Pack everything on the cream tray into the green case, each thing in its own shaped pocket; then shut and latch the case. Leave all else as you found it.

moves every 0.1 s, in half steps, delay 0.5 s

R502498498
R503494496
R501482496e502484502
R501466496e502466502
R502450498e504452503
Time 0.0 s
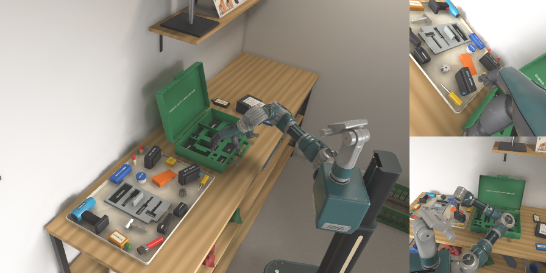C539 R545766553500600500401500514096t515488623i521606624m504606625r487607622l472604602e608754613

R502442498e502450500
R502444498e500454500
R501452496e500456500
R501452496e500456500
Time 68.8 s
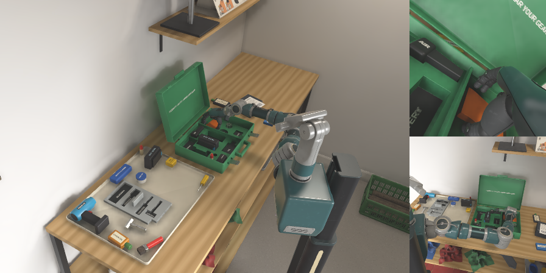C539 R534814662482598509413480546065t515507624i524587625m506587625r490541561l479539556e631760599

R503498496
R503488495
R505464495t499498500
R504438491t500502500
R499418477t500504500
R493414456500502498500t500502500e511498496
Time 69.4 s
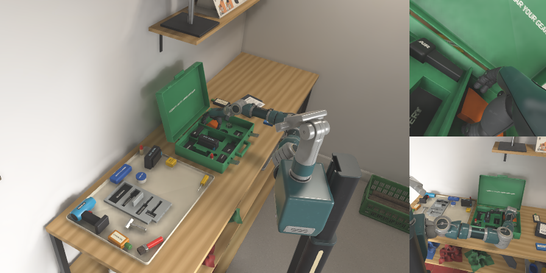C539 R534814662482598509413480546065t515506624i524586625m506586625r490541566l478539559e631760599

R481430423499504496500t500502500i500501500
R473452392497506495500
R465472372497506495500e504496499
R460482367497506495500e495494503
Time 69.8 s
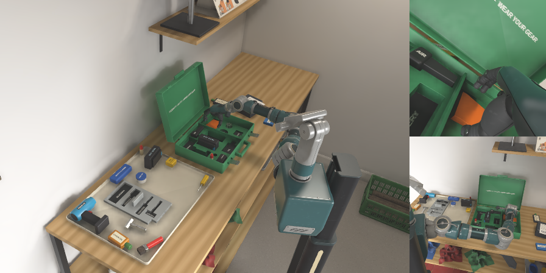C539 R535806661482598509413480546067t515504624i524586625m506586625r490541566l478539559e632760599

R452490368497506495500e475490511
R445494368495506493500e457480520
R434492372495506495500
R427496377495506495500
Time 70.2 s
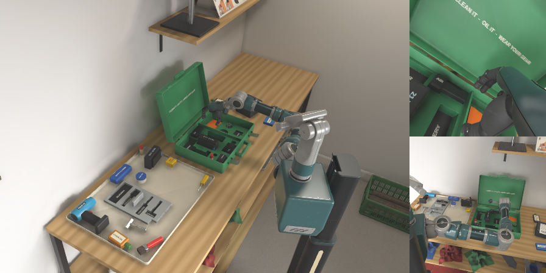C539 R531793644484598508415482549065t515507624i524587625m506586625r490541566l478539559e636759598

R420500384495506495500
R412504390495506493500
R403506396497506495500
R398508401497508495500
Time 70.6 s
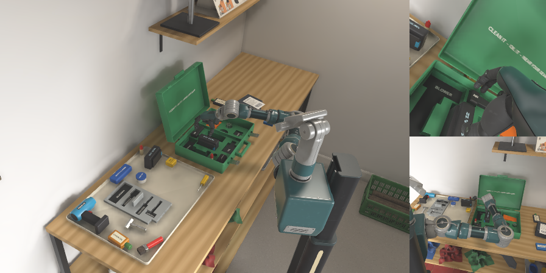C539 R521791617489599507416487553065t515507624i524587625m506586625r490541566l478539559e632757599

R392508409497508495500e346440477
R389506414497506495500
R385504421496506497500
R385506423496506497500
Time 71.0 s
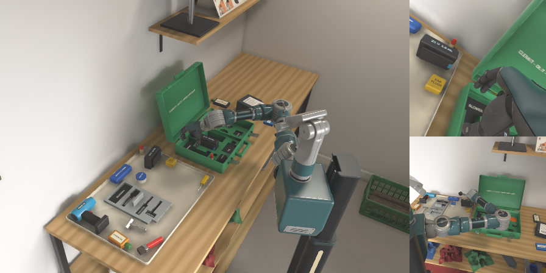C539 R504791593493600505418492557065t515507624i524587625m506586625r490541566l478539559e610746605

R382508429496506497500e374482427
R387510434496504497500e385492421
R407522446498504500500e407506428
R434536462498502500500
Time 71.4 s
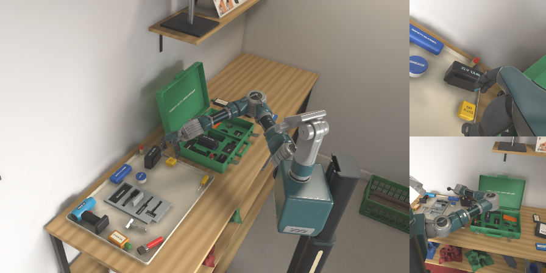C539 R481793575497600503421496561065t515507624i524587625m506586625r490541566l478539559e578733601

R467536481
R491530494
R502516500
hold
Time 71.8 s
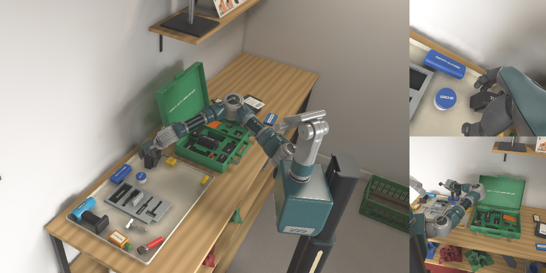C539 R457796561500600501423500564065t515507624i524587625m506586625r490541566l478539559e552729586

hold
hold
hold
hold
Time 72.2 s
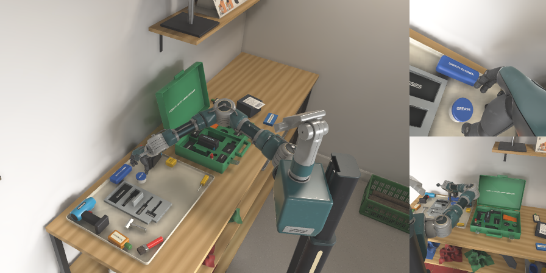C539 R451803557500600500424500565065t515507624i524587625m506586625r490541566l478539559e543733579

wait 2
R502506498
R502518500
R504536501
R504548499
R502550498
R500542498t500503500i500497500m500497500e488516489
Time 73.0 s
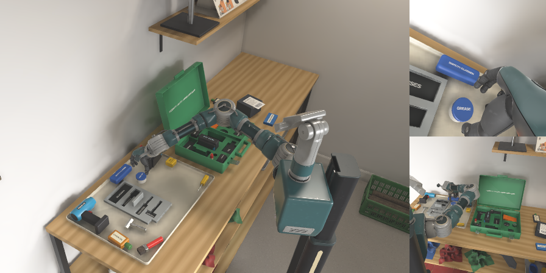C539 R451804558500600500424500565065t515507624i524587625m506586625r490541566l478539559e543733579

R502528498t500505500i500495500m500495500
R502516498t500505500m500495500
R502506498t500505500i500495500m500495500
Rt500504500i500495500m500495500
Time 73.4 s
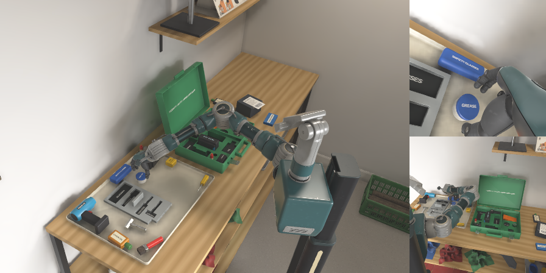C539 R451812558500600500424500565065t515507624i524587625m506586625r490541566l478539559e542737579

Rt500504500i500495500m500495500
Rt500504500i500495500m500495500
Rt500504500i500495500m500495500
Rt500504500i500495500m500495500
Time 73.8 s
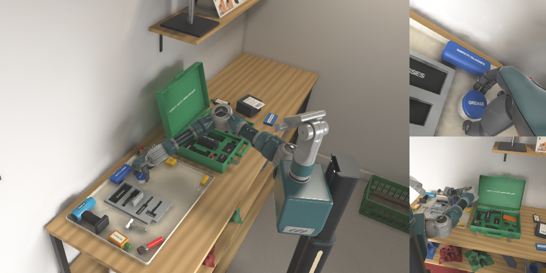C539 R451817558500600500424500565055t515511624i524582625m506581625r490541566l478539559e541739578

Ri500498500m500498500
Rt500512498i499495499m500495498r500500498l501500498
Rt501521496i499492498m500492497r500500497
Rt502522495i499490498m500491497l501501497
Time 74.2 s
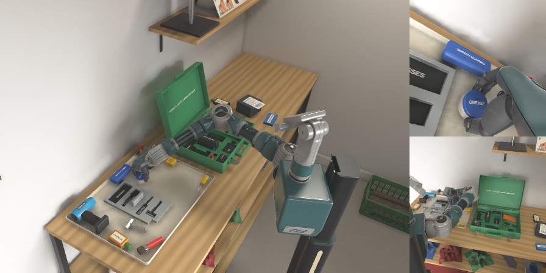C539 R451817558500600500424500565045t515516624i524576626m506575626r490541566l478539559e541739577

Rt502523495i499488498m500488497r500500497
R502490498r500500497l500500498
R502478498l500500498
R502446498r500500497l500500498
R504416499
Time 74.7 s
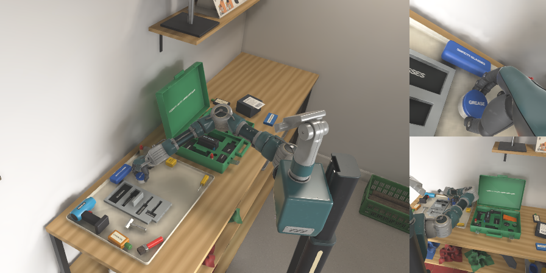C539 R451817558500600500424500565042t515517624i524574625m506574625r490541565l479539558e541739577

R517396506500502498500r499500497l500501498e523456517
R536402515500504498500e534456525
R567428532500506500500e560468547
R596460550500510500500r500501498l500501498e579486561
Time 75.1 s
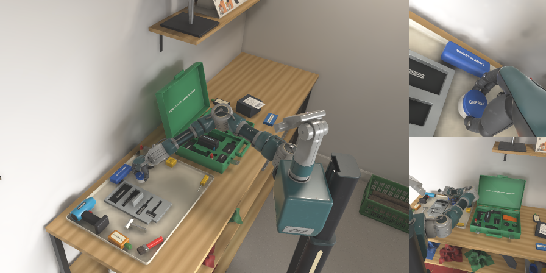C539 R451816558500600500424500565041t515518624i524574626m506573626r491540561l479540555e541738578

R616480562500512500500e598500569
R621488566500514500500e609514567
R623492568500514498500r500502499e614522560
R620492572500514498500e618528551
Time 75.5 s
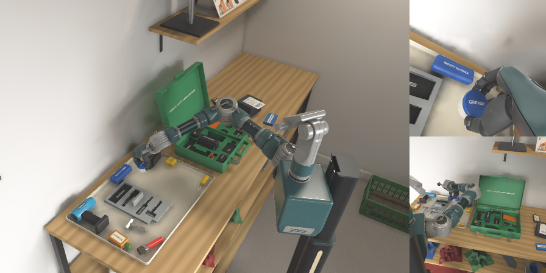C539 R454797560500600500425500566041t515518624i524574626m506573626r490540558l479541553e546730582

R617492575500514498500
R615492579500514498500
R612492582500514498500
R609492588500514500500
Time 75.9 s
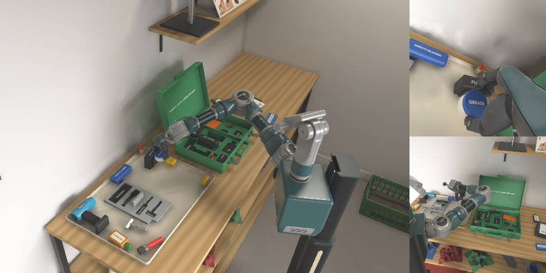C539 R475791572499600500430499572041t515518624i524574626m506573626r490541556l478542551e566729595

R605494593500516500500
R600496598500516500500e609560488
R594500601500516498500e596560481
R589504606500516498500
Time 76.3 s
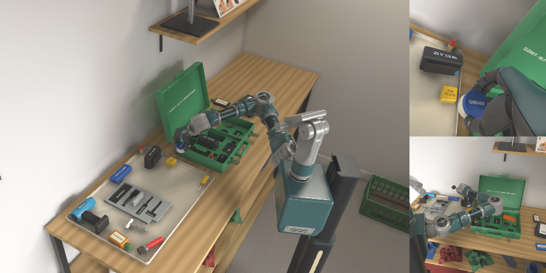C539 R499790587500600500438500578041t515518624i524574626m506573626r490543556l478542551e591737604

R581504611500516500500
R579508612502516500500e558532477
R574510615502516500500e543526480
R568514616502516500500e528520485
